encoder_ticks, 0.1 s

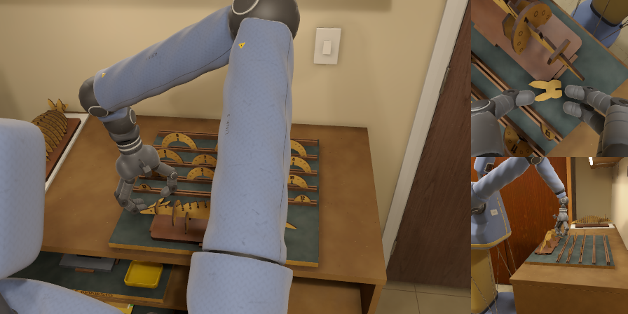R joints 120 4 -120 106 -67 28 58, 645 66 42, -8 -19 -98, -62 78 -10, 48, tips 0 -36 159, 15 35 160, -15 35 160. Torso joints 587. Base. Camera -147 -307 905, 75 14 -65, 14 -99 -4
3414,2090,683,3252,1285,2362,2706,48,0,-36,159,15,35,160,-15,35,160,587,0,0,2048

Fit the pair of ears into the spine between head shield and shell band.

3413,2093,684,3253,1287,2359,2706,48,0,-36,159,15,34,160,-15,35,160,587,0,0,2048
